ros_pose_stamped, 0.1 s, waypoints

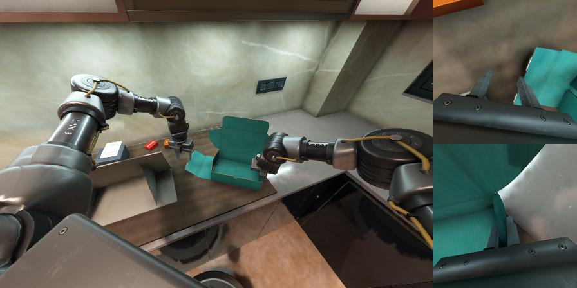R 625 -3 38, 50 5 -86, 13 -99 1, 9. L 542 386 52, 0 1 -100, 14 -99 -1, 53. Base. Head 22 42. Camera 124 34 613, 69 28 -67, 37 -93 0
right_pose: {position: {x: 0.6247, y: -0.0030, z: 0.0379}, orientation: {x: -0.963, y: -0.062, z: -0.261, w: 0.011}}
right_gripper: {position: 0.0090}
left_pose: {position: {x: 0.5419, y: 0.3863, z: 0.0520}, orientation: {x: -0.998, y: -0.070, z: -0.001, w: 0.006}}
left_gripper: {position: 0.0531}
base: {forward: 0.0000, left: 0.0000, turn_left: 0.000}
head: {pan: 0.384, tilt: 0.732}

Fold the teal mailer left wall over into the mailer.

right_pose: {position: {x: 0.6281, y: -0.0043, z: 0.0260}, orientation: {x: -0.957, y: -0.064, z: -0.282, w: 0.014}}
right_gripper: {position: 0.0000}
left_pose: {position: {x: 0.5466, y: 0.3613, z: 0.0570}, orientation: {x: -0.998, y: -0.069, z: 0.000, w: -0.001}}
left_gripper: {position: 0.0562}
head: {pan: 0.370, tilt: 0.732}
